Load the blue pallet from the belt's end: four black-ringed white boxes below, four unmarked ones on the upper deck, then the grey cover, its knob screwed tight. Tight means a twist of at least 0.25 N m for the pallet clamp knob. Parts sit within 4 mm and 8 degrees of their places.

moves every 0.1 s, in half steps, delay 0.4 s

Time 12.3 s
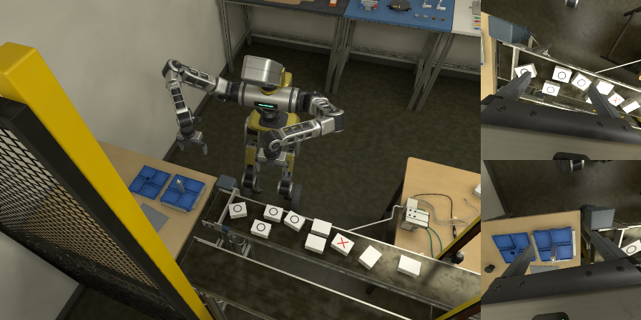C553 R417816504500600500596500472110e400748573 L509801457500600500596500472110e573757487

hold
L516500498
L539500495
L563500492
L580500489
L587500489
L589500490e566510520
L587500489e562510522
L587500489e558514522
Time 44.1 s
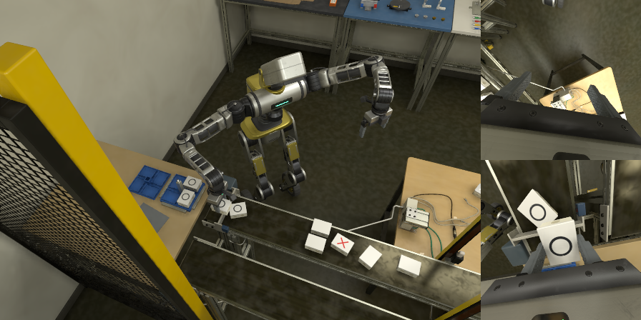C553 R447835440500600499461499408059e409793501 L626801508500600500591500542110e637764577

R404484546
R404484546e483502558
R404488546502502501500e487506552
R404492546e492494552
R402500545e493486553
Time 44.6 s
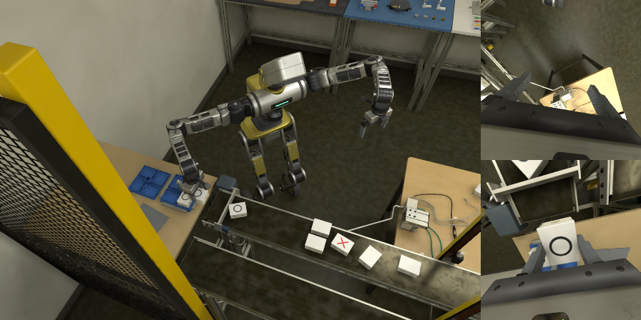C553 R420831453500600499461500408059e399792521 L626801508500600500591500542110e637764577

R406512543
R423542535
R443568527
R471572514
R492564504
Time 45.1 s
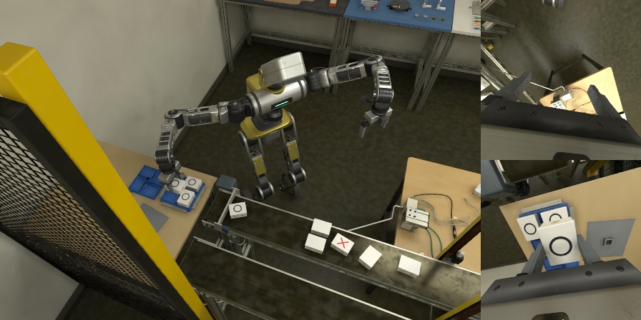C553 R391829467501600500461500408059e395790538 L626801508500600500591500542110e637764577

R500538500e499512504
Re500506500
hold
hold
hold
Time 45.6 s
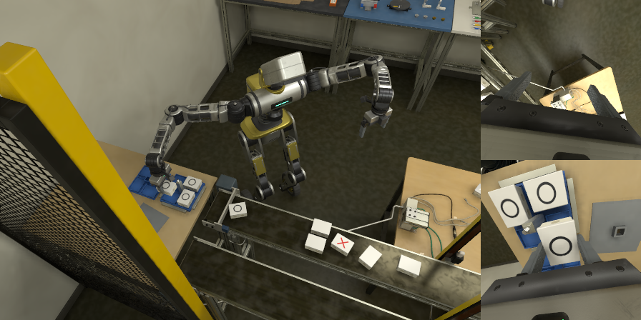C553 R380844472500600500461500408059e395790542 L626801508500600500591500542110e637764577

hold
R503520499
R503540499
R500548500
R500548500
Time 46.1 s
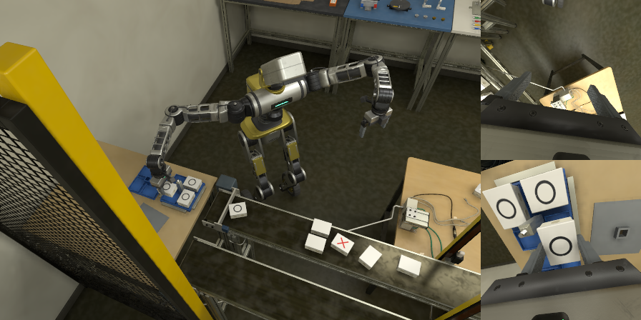C553 R380846472500600500461500408059e395791543 L626801508500600500591500542110e637764577

R500540500e499508497
R500528500e500510500
R498518499
R499514502
R500508500
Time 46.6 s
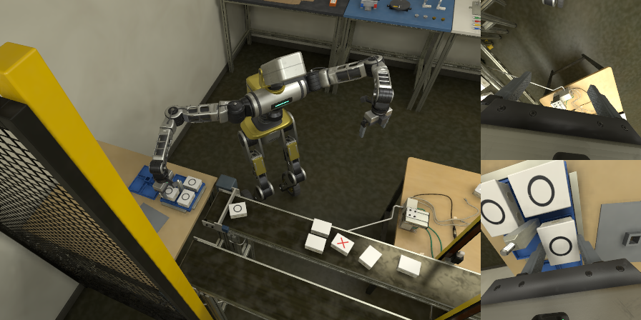C553 R381858472500600500461500408059e395792542 L626801508500600500591500542110e637764577

hold
hold
R500502500500500500510
R500502500500500500508
hold
hold
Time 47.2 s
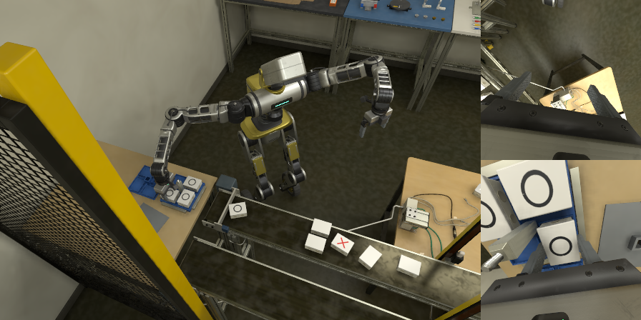C553 R381861472500600500461500408059e395793541 L626801508500600500591500542110e637764577

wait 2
R500470500
R500438500
R499416502
R506406499500500500509e501492503
R527412492500496500500e500498493
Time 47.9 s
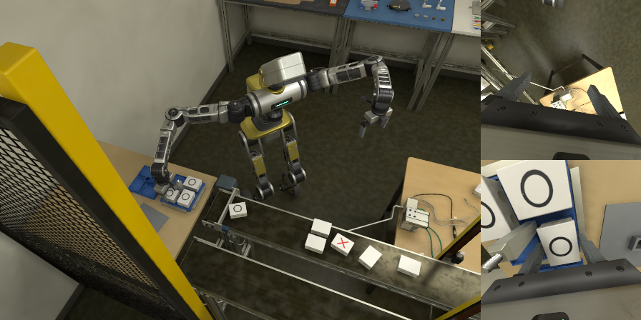C553 R381861472500600500461500408067e395793541 L626801508500600500591500542110e637764577

R551428481500492500500
R575456474500486500500
R590484469500482500500
R596500468500482500500
R596508468501484498500
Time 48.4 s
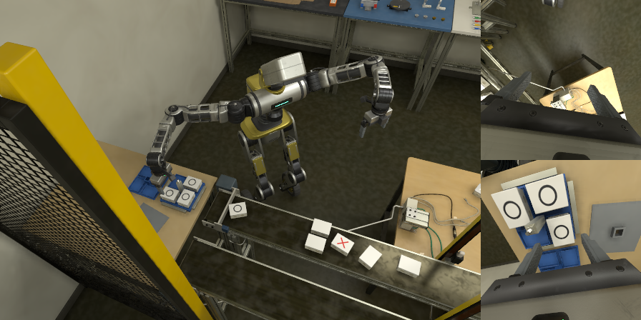C553 R383839471500600500462500408076e395791542 L626801508500600500591500542110e637764577

R596514468501484498500
R596516468500482500500
R596516468500482500500
R594516467500482500500
R594516467501482498500
